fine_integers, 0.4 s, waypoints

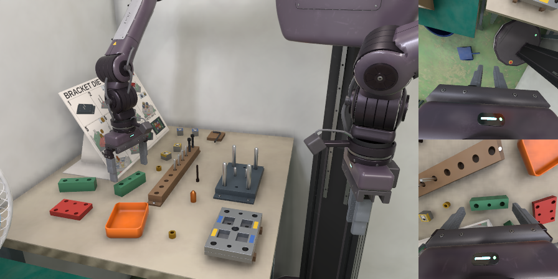R 288 -479 63, 0 1 -100, 99 11 0, 110. L 299 138 163, 1 0 -100, -86 -50 0, 24. Camera 841 251 531, -72 -57 -39, -62 79 -1
28847,-47939,6279,-20946,-23344,-36,10976,29890,13845,16309,-27238,15637,-94,2407

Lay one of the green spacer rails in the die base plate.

28987,-47923,5305,-21035,-23249,-29,10976,29896,13823,16306,-27251,15642,-100,2407
